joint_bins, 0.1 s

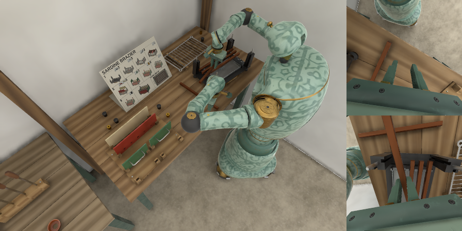R joints 102 31 -84 114 133 -117 40, 434 -96 971, -1 0 -100, 99 -14 -1, 14. L joints 102 40 -102 135 113 -99 128, 346 136 884, 0 1 -100, -3 100 1, 34. Torso joints 261. Base. Camera 182 829 1912, 28 -44 -85, -88 -48 -4

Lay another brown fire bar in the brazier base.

128 128 128 128 128 128 129 0 128 129 128 129 128 128 128 78 128 127 132 117
